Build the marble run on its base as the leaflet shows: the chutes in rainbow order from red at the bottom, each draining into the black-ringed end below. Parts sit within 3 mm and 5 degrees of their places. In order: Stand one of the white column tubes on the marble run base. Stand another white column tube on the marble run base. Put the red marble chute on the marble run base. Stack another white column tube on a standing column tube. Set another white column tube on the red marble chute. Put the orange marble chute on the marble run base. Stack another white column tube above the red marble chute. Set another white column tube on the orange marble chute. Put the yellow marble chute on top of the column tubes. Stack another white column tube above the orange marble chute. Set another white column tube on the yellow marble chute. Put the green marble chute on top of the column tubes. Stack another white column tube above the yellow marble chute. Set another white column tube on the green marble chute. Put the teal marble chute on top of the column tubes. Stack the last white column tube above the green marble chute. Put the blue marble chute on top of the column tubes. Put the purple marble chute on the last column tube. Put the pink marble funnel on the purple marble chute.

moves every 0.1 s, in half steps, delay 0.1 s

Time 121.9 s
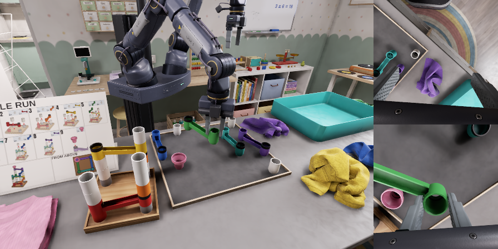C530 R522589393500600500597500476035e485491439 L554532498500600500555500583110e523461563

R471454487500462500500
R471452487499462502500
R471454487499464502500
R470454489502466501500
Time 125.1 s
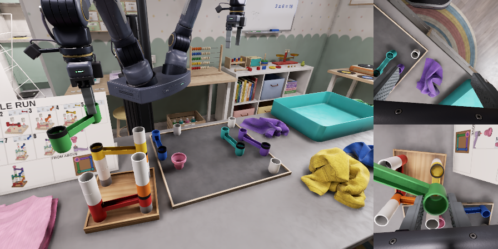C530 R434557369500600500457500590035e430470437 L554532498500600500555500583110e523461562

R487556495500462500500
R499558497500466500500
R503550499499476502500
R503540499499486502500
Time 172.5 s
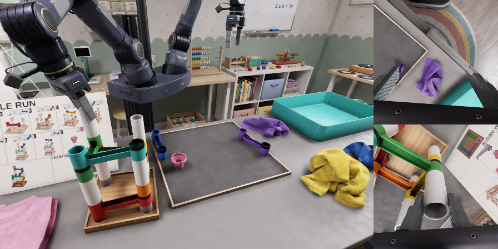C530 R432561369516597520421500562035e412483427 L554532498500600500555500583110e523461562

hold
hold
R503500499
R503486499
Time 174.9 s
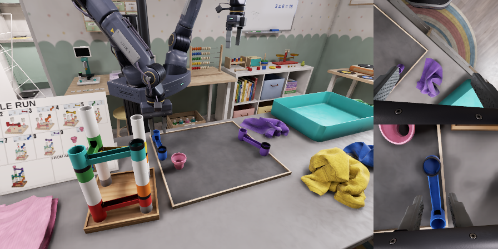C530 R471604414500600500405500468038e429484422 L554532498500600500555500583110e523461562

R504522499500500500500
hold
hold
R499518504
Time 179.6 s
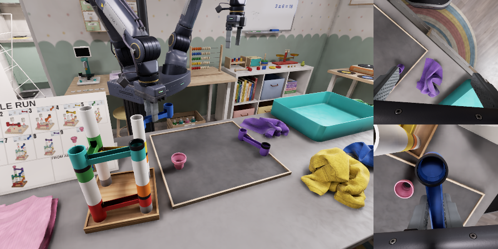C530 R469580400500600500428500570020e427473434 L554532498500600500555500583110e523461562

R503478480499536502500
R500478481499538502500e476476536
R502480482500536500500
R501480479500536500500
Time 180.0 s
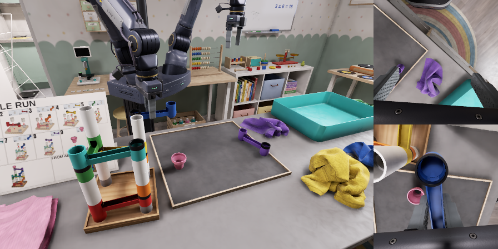C530 R468575396500600500451500587020e427472435 L554532498500600500555500583110e523461562

R503478480500536500500
R503478480500536500500
R500478481500536500500
R500478481500536500500
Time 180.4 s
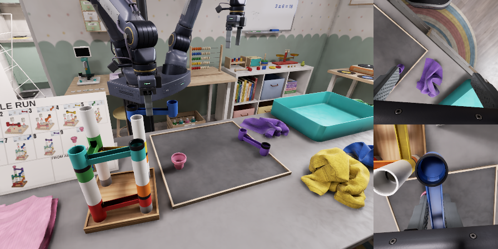C530 R468569392500600500477500597020e427471436 L554532498500600500555500583110e523461562

R503478480500536500500
R503478480500538500500
R501480479500536500500
R501478479500536500500
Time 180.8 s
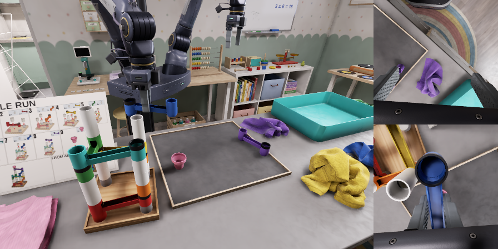C530 R468564388500600500505500600020e428471437 L554532498500600500555500583110e523461562

R500478481500538500500
R503478480500538500500
R501480479500536500500
R502480477500536500500
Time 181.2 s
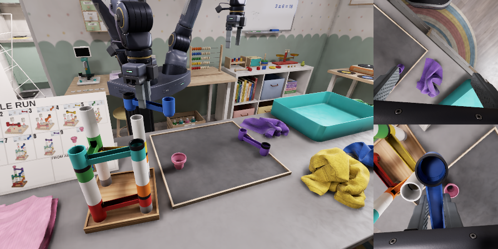C530 R467559384500600500536500593020e429470437 L554532498500600500555500583110e523461562

R502482477500536500500
R501484475500536500500
R499488472500536500500
R502490471500536500500
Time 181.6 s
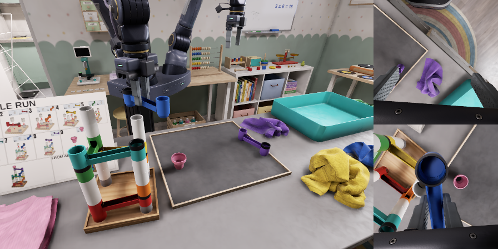C530 R467555379500600500557500582020e430471436 L554532498500600500555500583110e523461562

R502490471500538500500
R501494468500538500500
R501498468500536500500
R499500468500536500500
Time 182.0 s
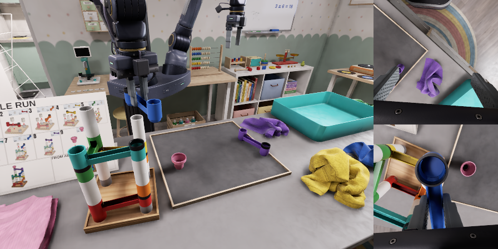C530 R466553372501600500580500560020e433473433 L554532498500600500555500583110e523461562

R499500468500538500500
R501500468500536500500
R501502468500536500500
R501502468500534500500
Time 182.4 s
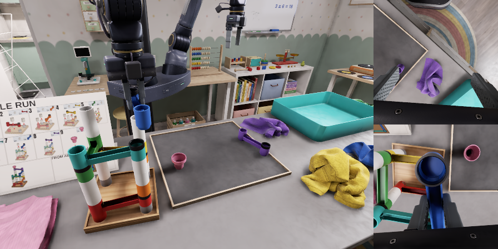C530 R466553367501600500592499538020e435476430 L554532498500600500555500583110e523461562

R501510475499524502500
R502516484499514502500
R503514491500508500500
hold
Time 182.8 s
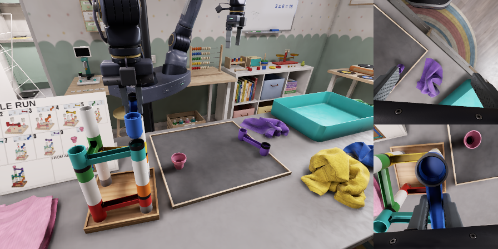C530 R465556363500600500597500523020e437479427 L554532498500600500555500583110e523461562

hold
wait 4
R505498498
hold
hold
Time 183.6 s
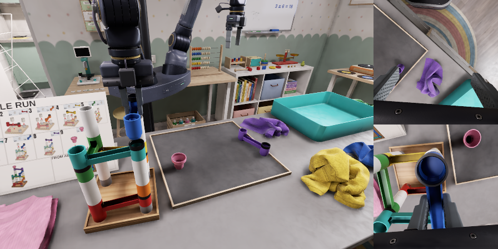C530 R465555362500600500598500522020e437479427 L554532498500600500555500583110e523461562

R503502499
R503504499
R503516499
R503528499
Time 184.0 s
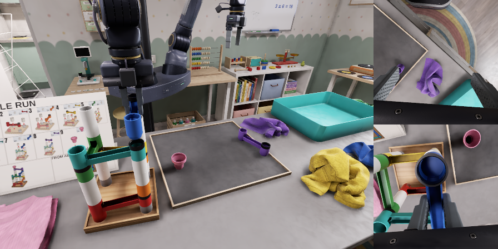C530 R465556363500600500598500522020e437479427 L554532498500600500555500583110e523461562

R503526499
R503520499
R505516498
R505516498
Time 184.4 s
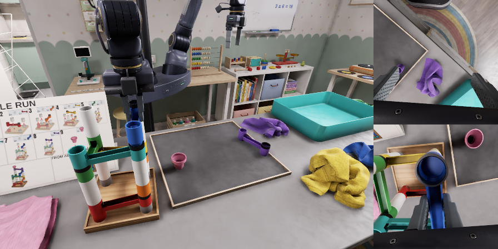C530 R465561363500600500598500522020e437480426 L554532498500600500555500583110e523461562

R503510497
hold
hold
R503502499500500500514
hold
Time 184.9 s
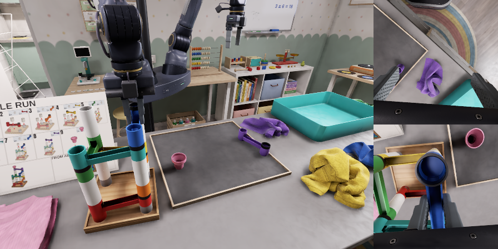C530 R465562363500600500598500522020e437480426 L554532498500600500555500583110e523461562

hold
hold
hold
hold
R503498497
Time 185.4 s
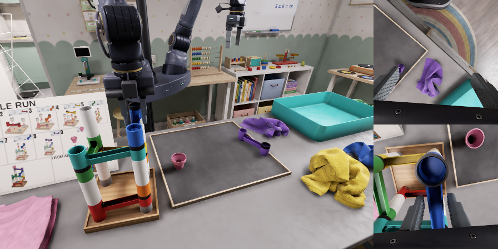C530 R465563363500600500598500522034e437480426 L554532498500600500555500583110e523461562

R503476497
R508454501500498500503e469466533
R533448516
R557456531499496502500
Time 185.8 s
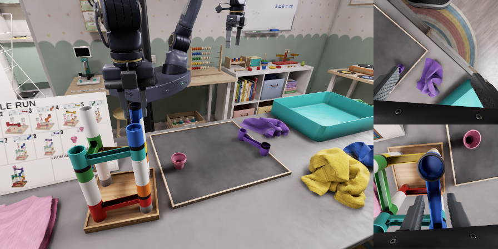C530 R468554364501600500597499523038e437478428 L554532498500600500555500583110e523461562

R576482544501494503500
R588508551502494501500
R588528551500494500500
R586540550500494500500
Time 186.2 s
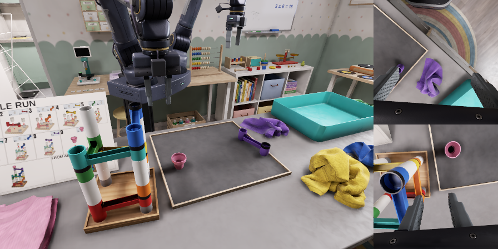C530 R483553374500600500596500527037e441476430 L554532498500600500555500583110e523461562

R584546549500492500500
R583548547501492498500
R581548546501494498500
R582548549500494500500
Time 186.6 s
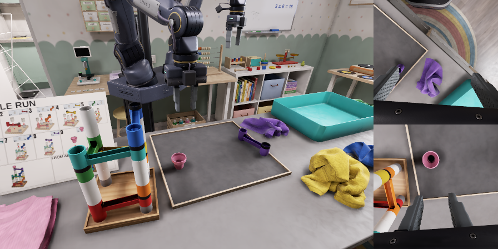C530 R500563385500600500595500532037e449478429 L554532498500600500555500583110e523461562

R581546548500494500500
R581546546500492500500e516498508
R583548547500492500500
R583548547500494500500
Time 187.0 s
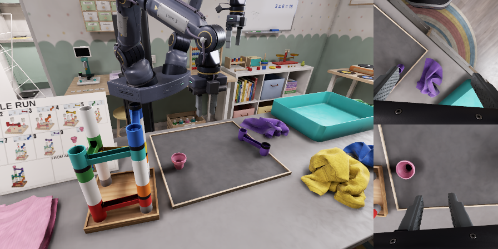C530 R517573397500600500593500537037e459483428 L554532498500600500555500583110e523461562

R583548547500494500500
R583548547500492500500
R583548547501492498500
R583548547501494498500
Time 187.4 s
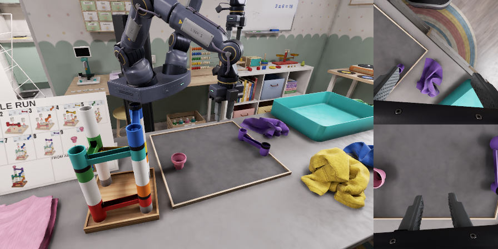C530 R535584408500600500591500542037e473490429 L554532498500600500555500583110e523461563

R584548545500494500500
R586550546500494500500
R585550547500492500500
R583548547498492499500
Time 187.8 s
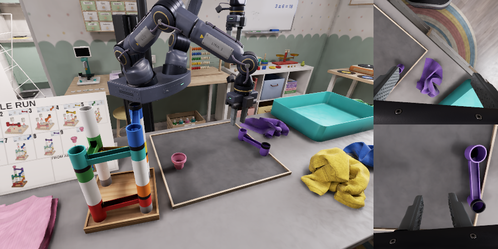C530 R552594419499600500589500546037e488501433 L554532498500600500555500583110e523461563

R584548545499494497500
R581548542501494498500
R562550529
R536544511
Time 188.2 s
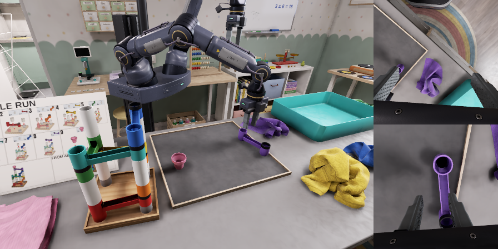C530 R569605430500600500586500550037e503518442 L554532499500600500555500583110e523461563

R519528500
R511510498e484462492
Re480456491
hold
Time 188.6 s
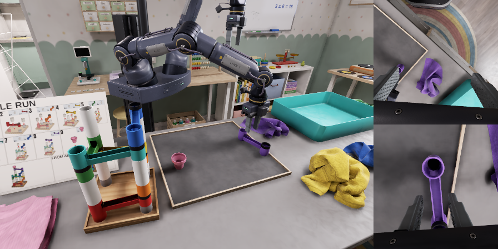C530 R570608431500600500586500550037e504521442 L554532498500600500555500583110e523461563

hold
hold
R508504494
R506506494
hold
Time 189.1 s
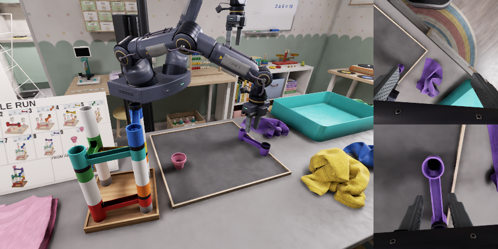C530 R570609431500600500586500550037e504521442 L554532498500600500555500583110e523461563

R508504496
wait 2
R514518490
R519536483
R516548485
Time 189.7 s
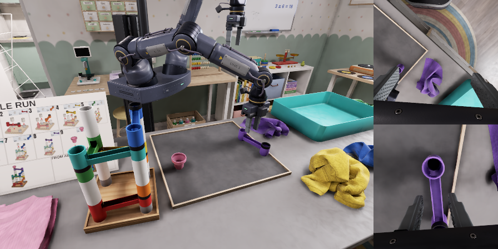C530 R570610430501600500586499550037e505522442 L554532499500600500555500583110e523461563

R512552490500498500500
R511548493
R510542495
R510528495
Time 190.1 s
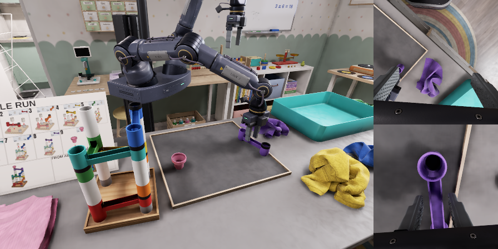C530 R571620429500600500586499551037e506531443 L554532498500600500555500583110e523461563

R510516495
hold
R510506495
R510504495500500500478
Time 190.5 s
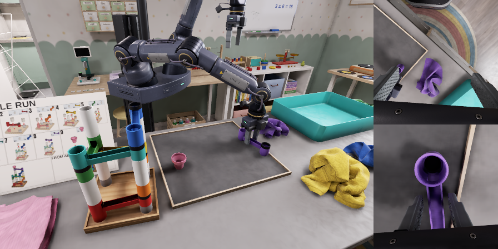C530 R571623429501600500586499551037e507533443 L554532498500600500555500583110e523461563

hold
hold
hold
hold
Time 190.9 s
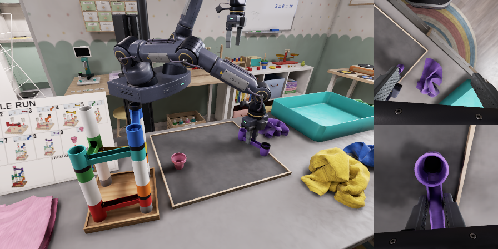C530 R571623429501600500586499551021e507533443 L554532498500600500555500583110e523461563

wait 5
R510506497
hold
hold
R510480495
R508450494
R501420492499502502500
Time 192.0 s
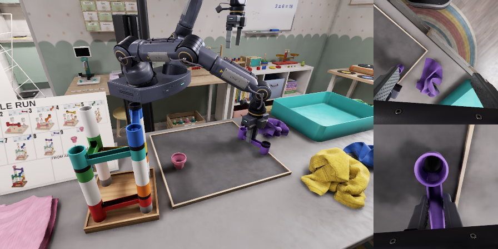C530 R571620429501600500586499551020e507532443 L554532498500600500555500583110e523461563

R487410489499506502500
R465414479500518500500
R445426470502530501500e425372471
R433436463502538501500e416380472
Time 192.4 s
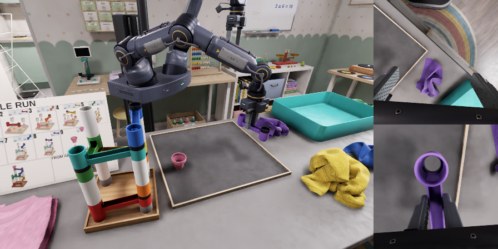C530 R565601426501600500591500542020e501515440 L554532499500600500555500583110e523461563

R431440462501538503500
R430440464499536502500
R430438464499536502500
R432440465502536501500
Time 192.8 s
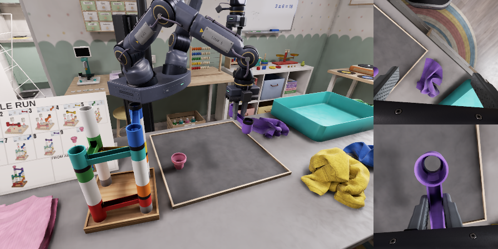C530 R548587419501600499599499515020e487497435 L554532498500600500555500583110e523461563

R431442462502536501500
R431440462499536502500
R432440465499536502500
R432440465502536501500
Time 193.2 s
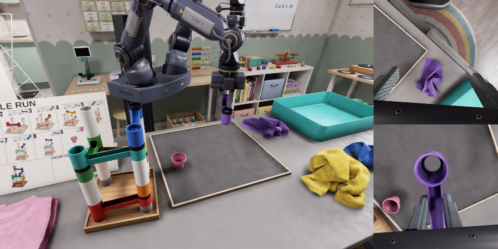C530 R532573411500600500599500488020e474484435 L554532498500600500555500583110e523461563

R430438464502536501500
R428438464499536502500
R428438464499538502500
R430444464500536500500
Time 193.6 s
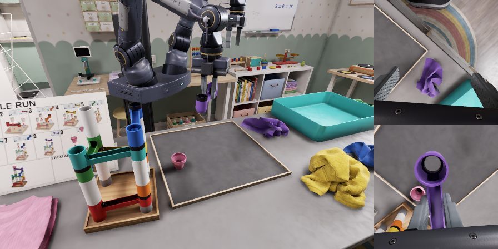C530 R516559404500600500592500461020e460474438 L554532498500600500555500583110e523461562

R425446460500536500500
R421454459501536503500
R417460458501536503500
R416472457500536500500
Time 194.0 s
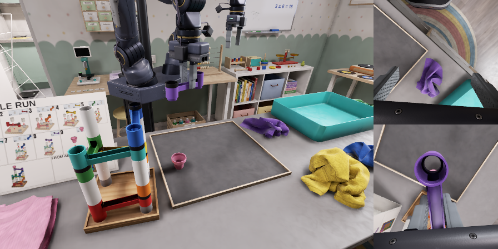C530 R498548395500600500577500437020e449469441 L554532498500600500555500583110e523461562

R414480456500536500500
R414488456499536502500
R410494455499536502500
R408498454500536500500
